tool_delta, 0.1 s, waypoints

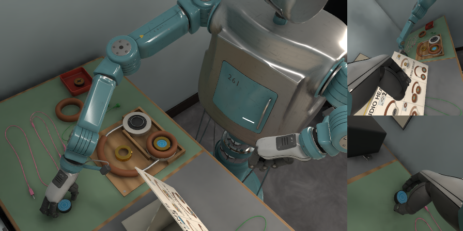R -218 954 456, 0 100 0, -64 0 -77, 52, tips 15 14 125, 21 80 126, 4 81 126. L 275 661 428, 0 100 0, 99 0 -14, 0, tips 21 -44 80, 18 -45 123, 6 -44 75. Base. Camera 969, 8 75 65, 99 -10 0

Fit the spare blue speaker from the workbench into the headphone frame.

R500500500500500501501t500500500i500500500m500500500 L500500500t500499501i499498500m500500500 B500500500
